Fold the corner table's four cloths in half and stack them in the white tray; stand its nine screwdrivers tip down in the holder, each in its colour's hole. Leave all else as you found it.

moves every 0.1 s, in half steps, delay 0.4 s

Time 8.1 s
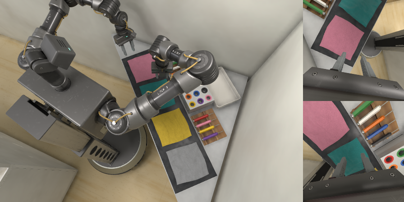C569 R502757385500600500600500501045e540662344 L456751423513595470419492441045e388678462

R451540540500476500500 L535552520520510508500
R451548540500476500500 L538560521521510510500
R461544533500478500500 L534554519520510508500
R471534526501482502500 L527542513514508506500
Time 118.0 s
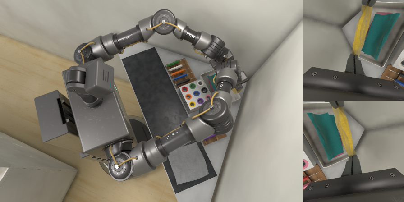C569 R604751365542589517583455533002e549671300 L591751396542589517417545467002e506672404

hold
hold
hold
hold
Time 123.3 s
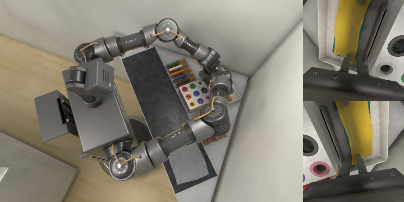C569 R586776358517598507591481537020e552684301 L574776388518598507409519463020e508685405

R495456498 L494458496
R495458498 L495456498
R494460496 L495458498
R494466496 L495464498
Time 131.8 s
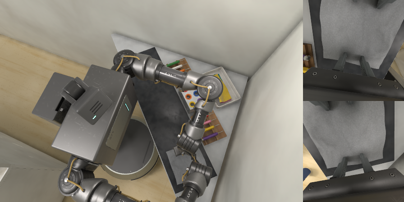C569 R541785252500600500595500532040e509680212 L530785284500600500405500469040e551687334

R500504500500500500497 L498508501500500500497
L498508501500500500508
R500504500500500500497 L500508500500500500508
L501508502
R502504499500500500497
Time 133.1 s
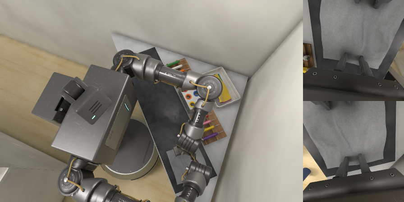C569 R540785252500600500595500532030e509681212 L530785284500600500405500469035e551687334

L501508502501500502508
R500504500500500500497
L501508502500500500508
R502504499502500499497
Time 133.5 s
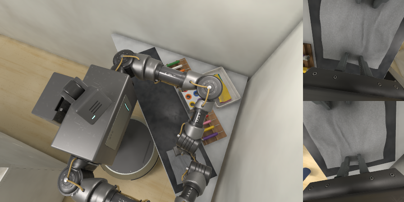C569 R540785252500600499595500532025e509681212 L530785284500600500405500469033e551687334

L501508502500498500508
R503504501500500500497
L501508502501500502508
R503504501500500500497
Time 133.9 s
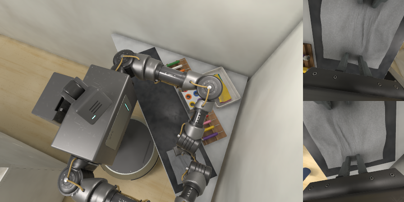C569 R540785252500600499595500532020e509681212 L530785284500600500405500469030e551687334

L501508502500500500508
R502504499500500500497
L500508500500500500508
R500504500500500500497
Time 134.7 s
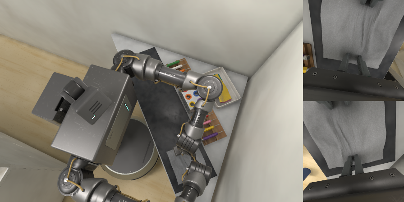C569 R540785252500600499595500531009e509681212 L530785284500600500405500469025e551687334

L503508501500500500508
hold
L501508502500500500508
hold
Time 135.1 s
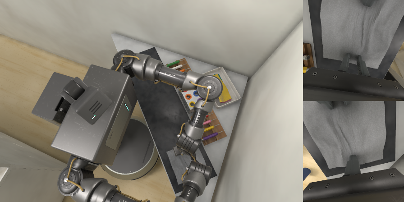C569 R540785252500600499595500531000e509681212 L530785284500600500405500469022e551687334

L500508500500500500508
hold
L501508502500500500508
hold
L503508501500500500508
hold
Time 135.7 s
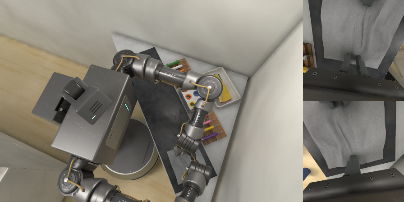C569 R540785252500600499595500531000e509681212 L530785284500600500405500469019e551687334

L501508502500500500508
hold
L500508500500500500508
hold
L501508502500500500508
hold
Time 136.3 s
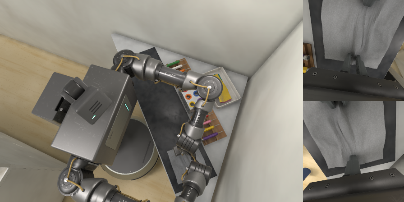C569 R540785252500600499595500531000e509681212 L530785284500600500405500469015e551687334

L503508501500500500508
hold
L501508502500500500508
hold
L500508500501500502508
hold
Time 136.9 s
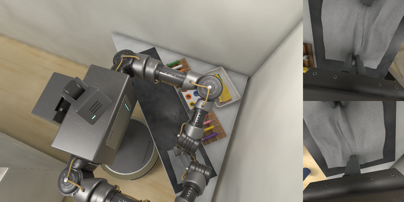C569 R540785252500600499595500531000e509681212 L530785284500600500405500469011e551687334

L500508500500500500508
hold
L500508500500500500508
hold
L501508502500500500508
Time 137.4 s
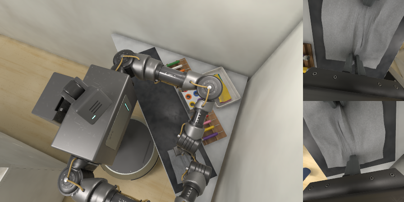C569 R540785252500600499595500531000e509681212 L530785284500600500405500469008e551687334

R502498499
R502486499 L501508502500500500508
R502482499
R501488502 L500508500500500500508
hold
L501508502500500500508
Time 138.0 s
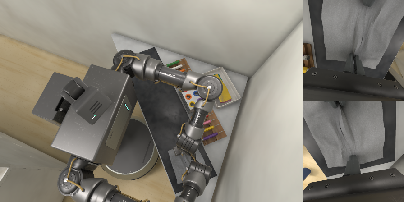C569 R540785252500600499595500531000e509681212 L530785284500600500405500469006e551687334

hold
L501508502500500500508
hold
R502502499
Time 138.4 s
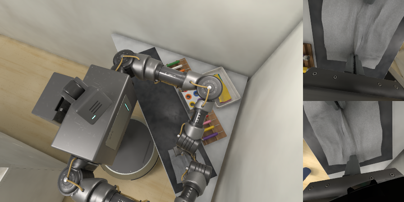C569 R541782252500600499595500531000e509679212 L530785284500600500405500469003e551687334

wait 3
R500502500500500500540
R500502500500500500540
R502500499501500502540
R502500499501500502529
hold
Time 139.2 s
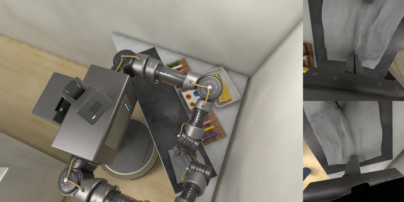C569 R541782252500600499595500531000e509679212 L530785284500600500405500469002e551687334

hold
hold
hold
hold
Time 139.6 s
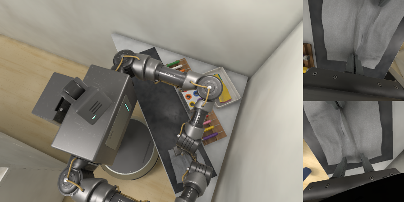C569 R541782252500600500595500531042e509679212 L530785284500600500405500469002e551687334

hold
R499508503
R499516503
R499518503
R501512502
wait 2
R501508502500500500497
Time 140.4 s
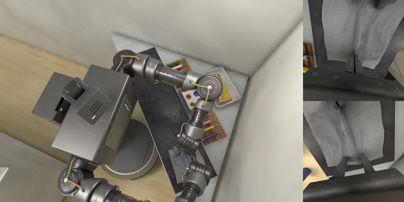C569 R540785252500600500595500531042e509680212 L530785284500600500405500469002e551687334

hold
hold
R502506499502500499497
hold
R503508501500500500497
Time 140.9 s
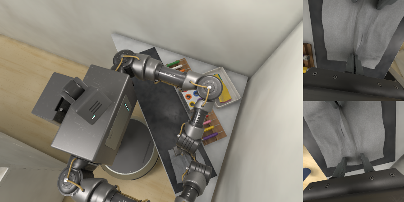C569 R540785252500600499595500531042e510681212 L530785284500600500405500469002e551687334

hold
R503506501500500500497
hold
R500506500502500499497
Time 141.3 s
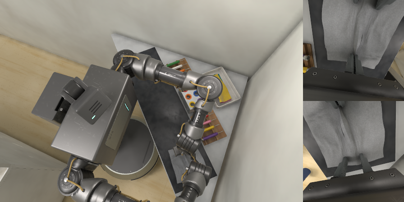C569 R540785252500600500595500531037e509681212 L530785284500600500405500469002e551687334

hold
R502508499500500500497
hold
R503506501500500500497
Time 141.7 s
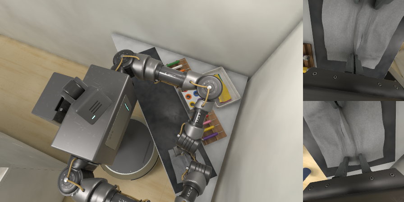C569 R540785253500600499595500531033e510681212 L530785284500600500405500469002e551687334

hold
R503506501500500500497
hold
R502506499500500500497
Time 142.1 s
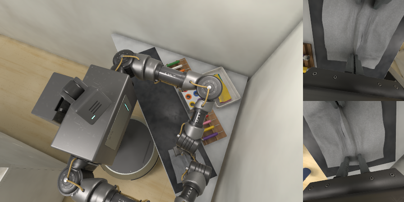C569 R540785252500600500595500531028e509681212 L530785284500600500405500469002e551687334

hold
R500506500502500499497
hold
R502508499500500500497
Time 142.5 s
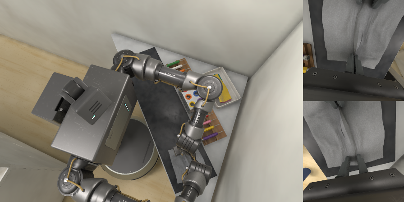C569 R540785253500600499595500531023e510681212 L530785284500600500405500469002e551687334

hold
R503506501500500500497
hold
R502506499500500500497
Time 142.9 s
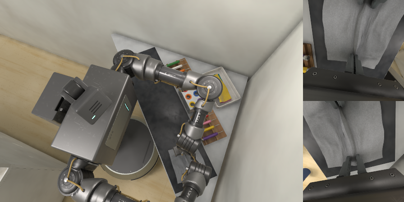C569 R540785253500600500595500531017e509681212 L530785284500600500405500469002e551687334

hold
R502506499500500500497
hold
R502506499500500500497
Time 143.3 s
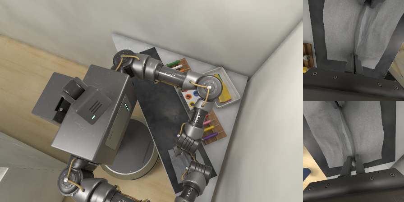C569 R540785253500600500595500531013e509681212 L530785284500600500405500469002e551687334

hold
hold
hold
hold
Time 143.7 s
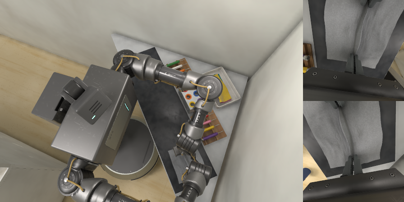C569 R540785253500600500595500531005e509681212 L530785284500600500405500469002e551687334

R500500500500500500507 L501500502501500502507
R502490499 L501490502
R502476499 L502476499
R500464500 L500466500
R497460499 L498462501
R500462500 L500462500
R502462499 L500462500
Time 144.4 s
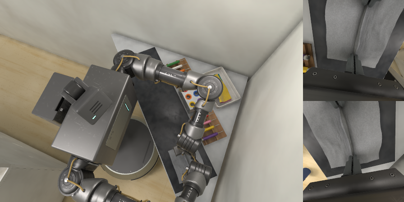C569 R541784253500600500595500531002e509681212 L530784284500600500405500469002e551687334

R499464498e492466502 L500464500
R497462499e491468500 L498464501
R496462502e491470500 L499464503
R495464503 L500464504
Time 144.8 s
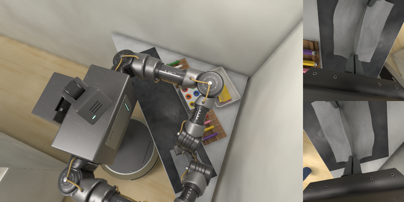C569 R541776252501600500595500531002e508675211 L530776284500600500405500469002e550681335

R491464504 L502464504e496466509
R487468505501508502500 L501468506500508500500
R485470505501518502500 L501470506500518500500
R484472508500524500500 L502472508500522500500
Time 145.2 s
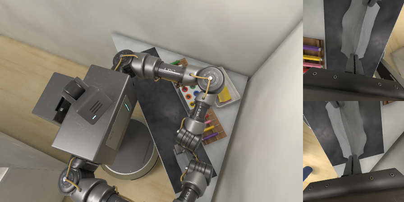C569 R540769252500600500595500531002e506669211 L530769284500600500405500469002e550676337

R482472509500524500500 L503472510500524500500
R479472511500524500500 L503472510500524500500
R476472510500524500500 L503472510500524500500
R476472510500524500500 L503470510500524500500
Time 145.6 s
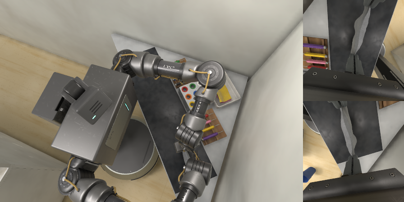C569 R538761253500600500597500525002e504664210 L530762285500600500403500475002e549669339

R476472510500522500500 L501472511500524500500
R475472513500522500500 L501472511500524500500
R475472513500524500500 L504472512500524500500
R475472513501524502500 L504472512500522500500
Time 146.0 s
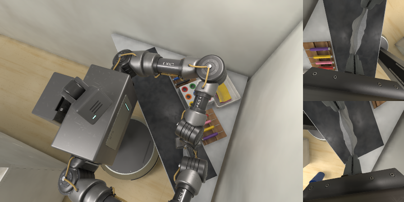C569 R534756255500600500600500508002e502660209 L531756287500600500400500492002e548664342

R476472510501524502500 L503472510500522500500
R476470510500524500500 L501472511500524500500
R476472510500522500500 L501472511500524500500
R480478510500518500500 L503476510500518500500
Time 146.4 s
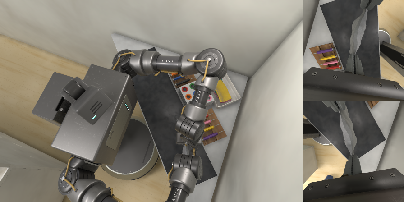C569 R529750258501600500600499491002e500657208 L531750290500600500400500510002e548660345

R486484507500514500500 L502484508502514499500
R493492504 L502492504e493486504
hold
hold
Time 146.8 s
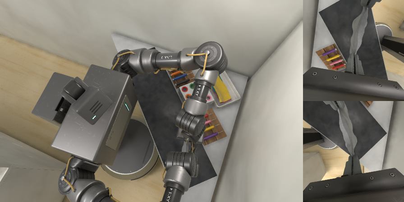C569 R524744260500600500597500474002e498653208 L532744292500600500403500526002e547655349

hold
hold
hold
B500500503
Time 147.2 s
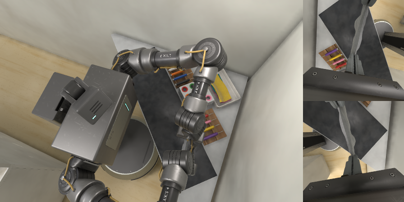C569 R522741261500600500595500468002e497652208 L532742293500600500405500532002e545653350

B500500512
B500500525
B500500538
R501498506 L501500506 B500500549
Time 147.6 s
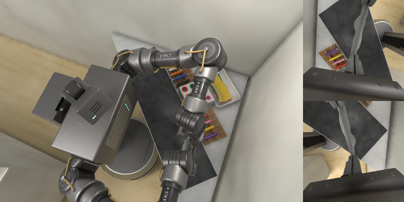C569 R522741261500600500595500468002e497652208 L532741293500600500405500532002e545653350

B500500559
B500500566
B500500572
R500500500 B500500577
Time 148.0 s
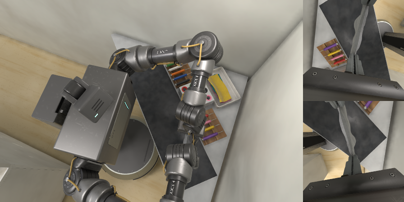C569 R526742269500600500597500476002e504652212 L533742301500600500403500524002e543653357

L499500503 B500500578
B500500578
B500500576
B500500572
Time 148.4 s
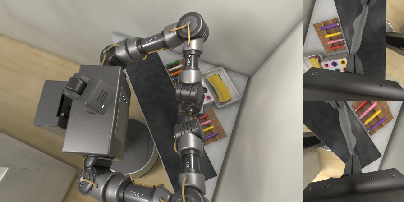C569 R533741290500600500600500496002e521652229 L534742323500600500400500504002e532653379

B500500565
B500500558
B500500547
R500500496 L501498497 B500500537
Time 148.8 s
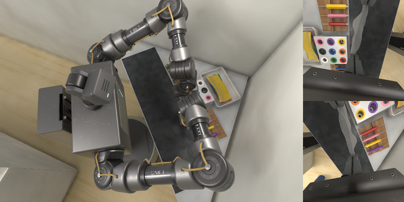C569 R535741315500600500598500519002e538652254 L529742348500600500402500481002e514653402

Re497494499 B500500524
B500500512
L501500497
R501500497
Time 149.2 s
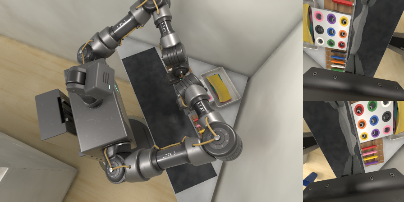C569 R533741333500600500594500535002e547652274 L522742364500600500406500466002e498653416

hold
L500500500
hold
hold
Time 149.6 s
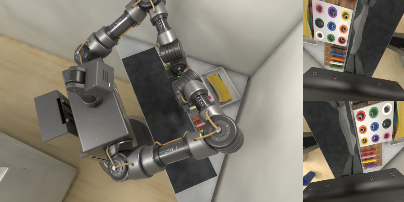C569 R533741336500600500593500538002e548651280 L520741367500600500407500463002e493653419

hold
R516500505501500497500 L516500505501500497500
R534500514502500495500 L534500514502500495500
R556500521504500491500 L556500523504500491500
R572500527504500487500 L571500529505500488500
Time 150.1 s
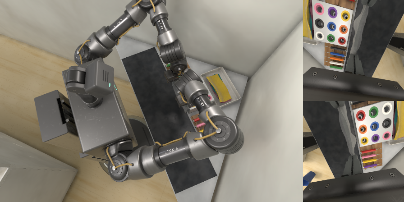C569 R533741336500600500593500537002e548651279 L520741367500600500407500463002e493653418

R578500530504500487500 L578500530506500486500
R578500530506500486500 L578500530506500486500
R578500530506500486500e498502514 L579500532506500486500e507502487
R578498530506500486500 L578500530505500484500e508502485
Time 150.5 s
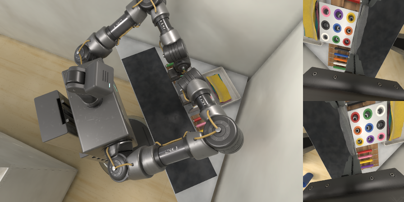C569 R539741338504600502593496537002e548652280 L527741369503600502407504463002e494653418

R579498532506500486500 L581498531505500484500
R578500530505500484500 L578500530506500486500
R579500532505500484500 L579502532506500486500
R578502530505500484500 L578502530507500483500
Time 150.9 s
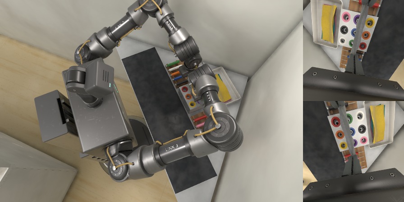C569 R556742344513599505592486537002e549653282 L543742375512599505408513463002e496654415

R573504530506500486500 L573504530505500484500
R568506528504500487500 L568506528504500487500
R565508528505500488500e497516526 L565510528504500487500
R563514527505500488500 L563512527505500488500
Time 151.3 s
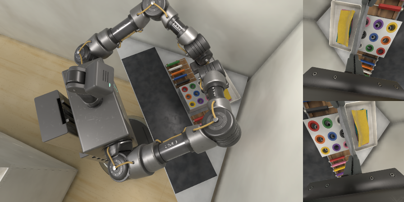C569 R572742351523597509590475536002e548655287 L560742382522597509410524464002e498657412

R560516526505500488500 L560516526505500488500e516522478
R560518526506500486500 L562518525504500487500
R556520523504500487500 L556522523504500487500
R549524522505500488500 L549526522505498488500
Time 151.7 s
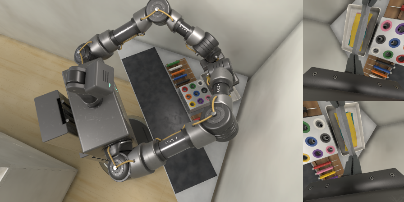C569 R587743357531594512587466535002e548660292 L575743388532594513413534465002e501661409

R533532517 L534532514
R518536509 L520536508
R509530504 L508530503
R504524503 L504522503
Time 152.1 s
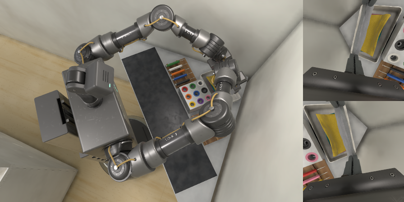C569 R600747362539591516584458534002e549666297 L587747393539591516416542466002e505667405

R501512502 L501512502
L500504500
hold
hold
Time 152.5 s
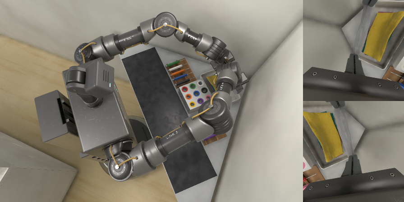C569 R605753364542589517583455533002e549672300 L592753396542589517417545466002e507673403

hold
hold
hold
hold
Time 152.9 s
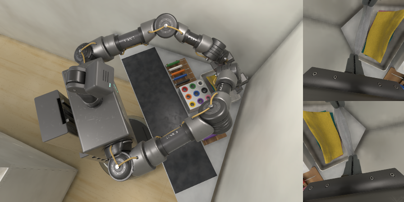C569 R605755365542589517583455533002e550673300 L593755396542589517417545466002e508675403

R497498499
hold
R500498500
hold
